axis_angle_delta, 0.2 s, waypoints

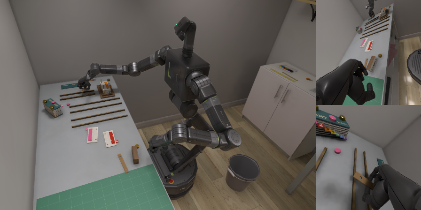R 607 -482 863, 1 -1 -100, 88 -48 1, 6, tips 18 32 106, 18 62 108, 6 44 67, -10 41 59, -22 40 54. L 329 380 966, -1 0 -100, -64 77 1, 13, tips 17 -27 106, 17 -67 108, 6 -43 74, -10 -40 66, -21 -39 60. Base. Camera 653 1018 1811, -34 -72 -61, -92 39 6

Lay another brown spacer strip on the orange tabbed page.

right position: -2.1 0.2 2.0; rotation: 0.07 0.02 1.00 4.5; gripper: 0.3; thumb: 0.0 0.1 0.0; index: 0.1 -0.3 -0.1; middle: 0.0 0.0 0.0; ring: 0.0 0.0 0.1; little: 0.1 0.0 0.0
left position: 0.0 0.0 0.0; rotation: -0.58 -0.82 -0.02 0.1; gripper: 1.3; thumb: 0.0 0.1 0.1; index: 0.0 0.0 0.0; middle: 0.0 0.0 0.0; ring: 0.0 0.0 0.0; little: 0.0 0.0 -0.1
base: 0.0 0.0 0.0
